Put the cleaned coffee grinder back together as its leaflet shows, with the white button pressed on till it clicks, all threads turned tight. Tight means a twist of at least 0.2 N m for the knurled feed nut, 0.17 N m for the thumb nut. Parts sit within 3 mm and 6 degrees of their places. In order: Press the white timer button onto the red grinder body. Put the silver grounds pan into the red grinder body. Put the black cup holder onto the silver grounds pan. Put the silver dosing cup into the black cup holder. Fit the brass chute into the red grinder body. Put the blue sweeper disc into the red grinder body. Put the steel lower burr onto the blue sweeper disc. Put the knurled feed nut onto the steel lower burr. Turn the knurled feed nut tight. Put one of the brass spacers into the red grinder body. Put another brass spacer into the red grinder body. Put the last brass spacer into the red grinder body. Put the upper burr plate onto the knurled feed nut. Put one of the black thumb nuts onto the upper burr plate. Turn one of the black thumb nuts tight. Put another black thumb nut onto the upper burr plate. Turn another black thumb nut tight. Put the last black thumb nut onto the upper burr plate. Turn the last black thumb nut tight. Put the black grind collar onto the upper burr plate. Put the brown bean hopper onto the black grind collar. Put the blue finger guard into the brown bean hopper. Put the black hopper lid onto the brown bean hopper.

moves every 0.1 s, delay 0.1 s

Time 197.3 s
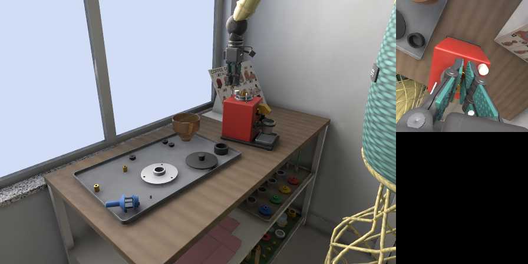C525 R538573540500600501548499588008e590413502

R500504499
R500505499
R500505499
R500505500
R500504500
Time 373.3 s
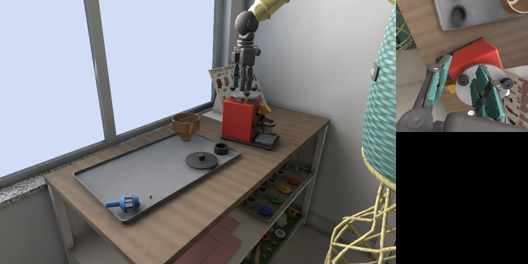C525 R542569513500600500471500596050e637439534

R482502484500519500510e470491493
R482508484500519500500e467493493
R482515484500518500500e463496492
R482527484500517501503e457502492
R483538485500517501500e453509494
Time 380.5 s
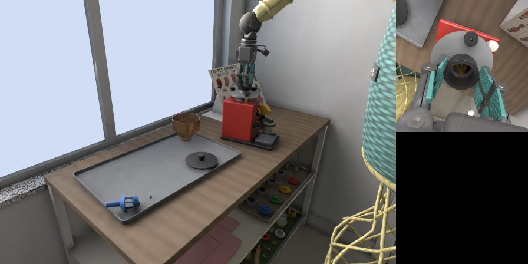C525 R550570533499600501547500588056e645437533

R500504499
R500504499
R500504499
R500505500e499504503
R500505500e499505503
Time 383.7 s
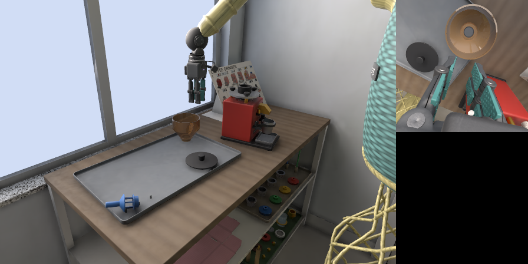C525 R495586514501600500543499590031e586445524

R461533487e459529488
R470530490
R482525494
R493515498
R499506501
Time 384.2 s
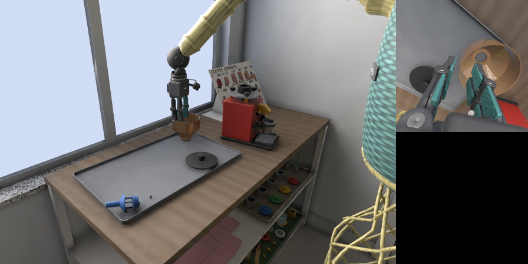C525 R480601509501600500543500590031e566459518

R500501501500499501500
hold
hold
hold
R500501499
R500503499
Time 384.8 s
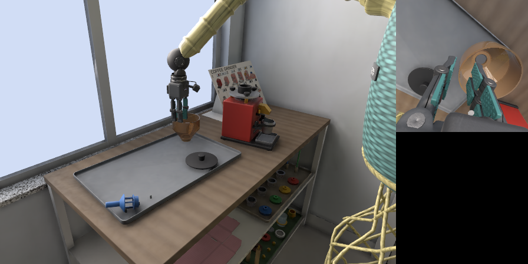C525 R479603509500600500542500591031e565460518

R500505499
R500505499
R500505499
R500504500
R500504500
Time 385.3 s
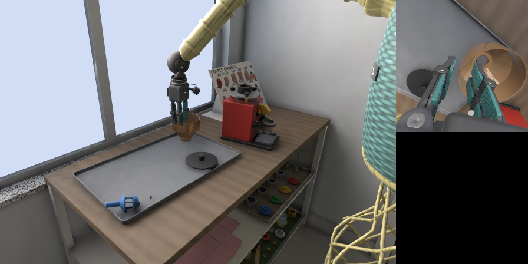C525 R479605509500600500542500591031e564462518

R500505500
R500505499
R500505499
R500505500
R500505500e499505501
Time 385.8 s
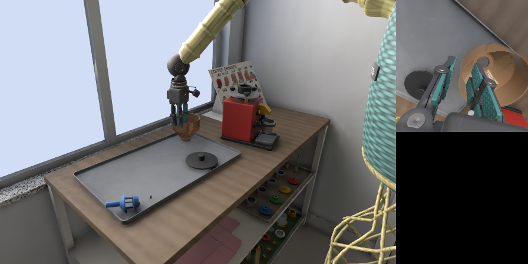C525 R479608509500600500542500591031e563463518

R500505500e499505501
R500505500e498504500
R500504499e498504500
R500504499e498504500
R500505499e498504500
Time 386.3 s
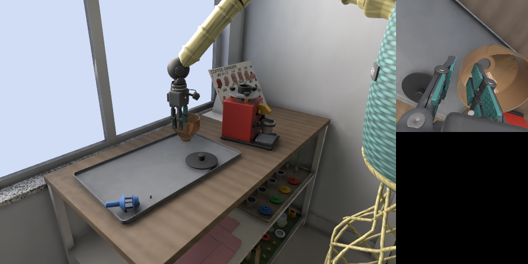C525 R479611509500600500542500591031e562466518

R500505500e498504500
R500504500e499503500
Re499502500
R500499499500500500469
hold
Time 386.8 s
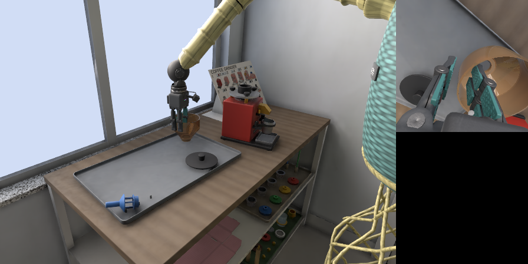C525 R479613509500600500542500591030e562467518

hold
hold
hold
hold
R500490499
R501478499
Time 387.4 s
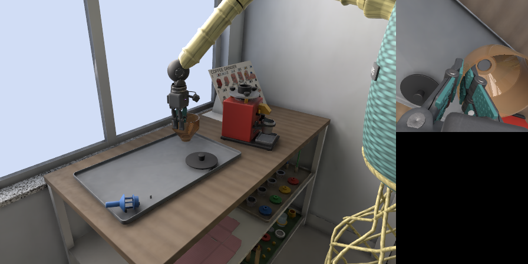C525 R479613509500600500542500591007e562467518

R504463500e514476502
R507454501e521470504
R511449501e525467504
R514448502500501499500e529467504
R516449503e531468504
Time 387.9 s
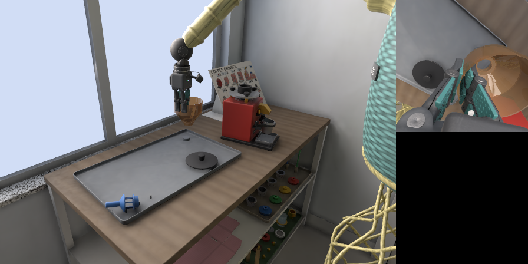C525 R483590510499600500542500591007e571453520

R517449503e532469503
R517449502e533470502
R518449502e534473502
R521450503500501499500e536474502
R525452504e540476502
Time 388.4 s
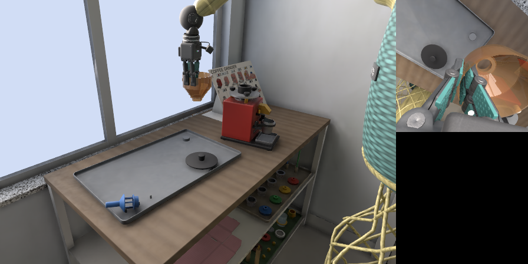C525 R493563511499600500543500590007e589437521

R531458505e544479504
R537464506500501499500e547483505
R544474507e551488506
R549484508500501499500e553493507
R552493509500502499500e553498508
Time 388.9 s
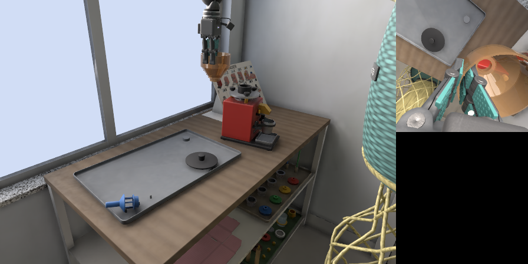C525 R513544515499600500545500589007e615426524

R552498509e553502508
R552503509500501499500e552506507
R549506508500501499500e549508506
R536510506e532509505
R520513503501501499500e514506503
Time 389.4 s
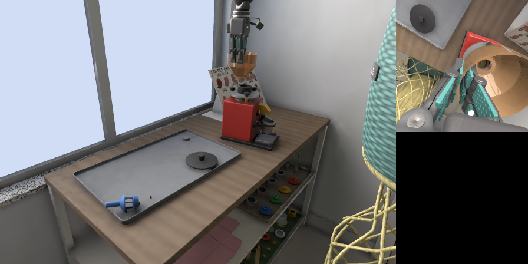C525 R540544520499600499547501588007e644429528

R507510501
hold
R500499499
hold
hold
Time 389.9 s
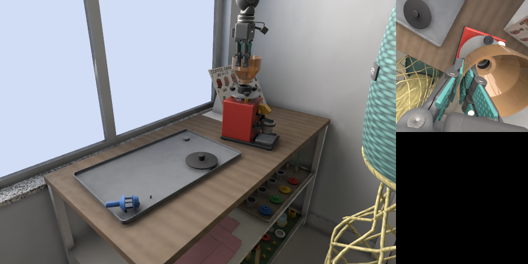C525 R543548521500600500548500588007e648430529

hold
hold
hold
R500499499
hold
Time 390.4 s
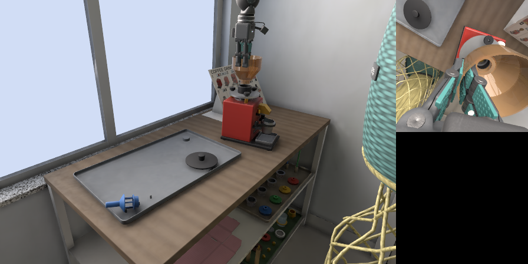C525 R543548521499600500548500588007e648430529

hold
R499500499
R500501499
R500502499
R500502498
R500503498501500501500
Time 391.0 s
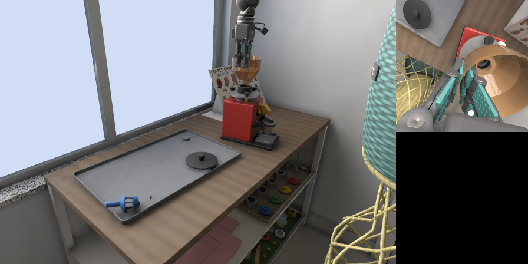C525 R543549521499600500548500588007e648431529

R500503499
R500504499500500500500
R500504499
R500504500
R500504500
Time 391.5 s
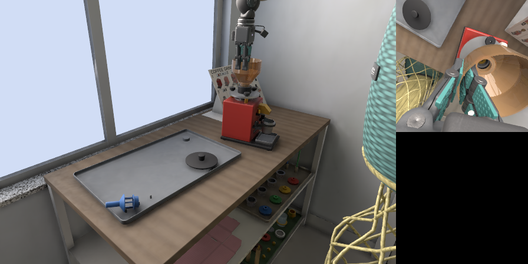C525 R543551520499600500548500588006e647431529

R500499499
hold
hold
hold
hold
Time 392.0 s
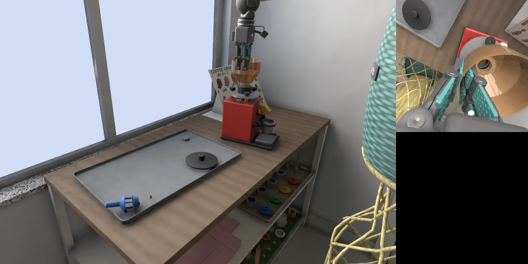C525 R543551520499600500548500588006e646431529

R500499499
hold
hold
R501500499
R501502499
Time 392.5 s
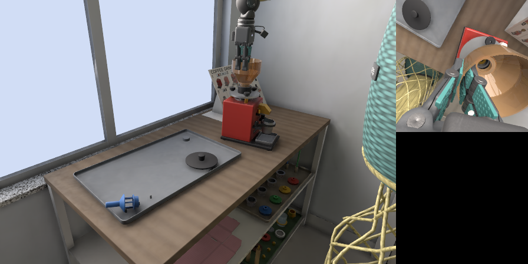C525 R543551520499600500548500588006e647431529

R501504499
R500499499500500500500
hold
hold
R500500500
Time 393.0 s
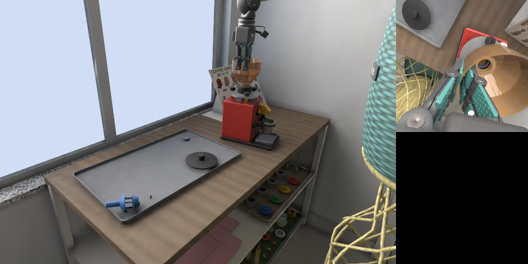C525 R543551520498600501547500588006e647430529

hold
hold
hold
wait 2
R500501498
R500503498
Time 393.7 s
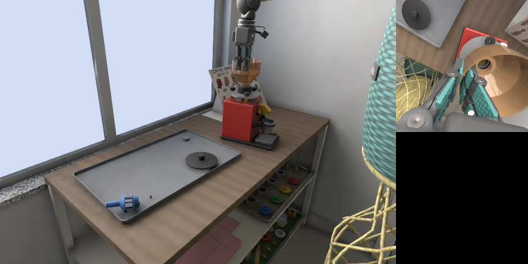C525 R543551520498600501547500588006e647430529

R500504499
R500504500
R500504500
R500503499
R500503499
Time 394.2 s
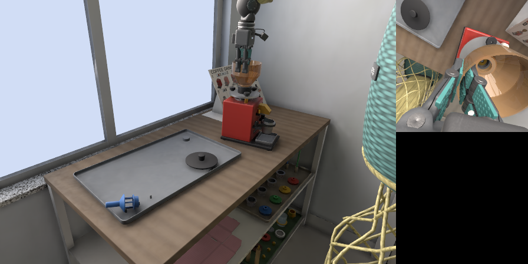C525 R543554520498600501547500588006e645431529

R500504499
R500503499
R500499499
hold
hold
